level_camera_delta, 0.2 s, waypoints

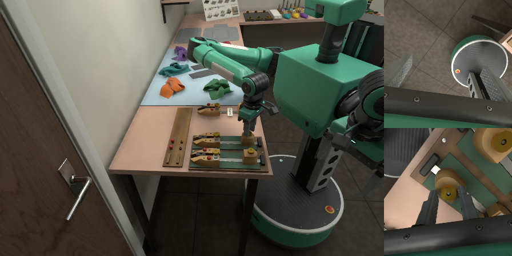R 190 591 694, 0 100 0, -69 0 -73, 32. L 325 433 345, 0 100 0, -37 0 93, 110. Base. Camera 1492, -4 63 78, 100 7 0

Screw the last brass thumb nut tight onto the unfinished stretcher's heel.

R500501500500445500500 L500500500500500500500 B500500500
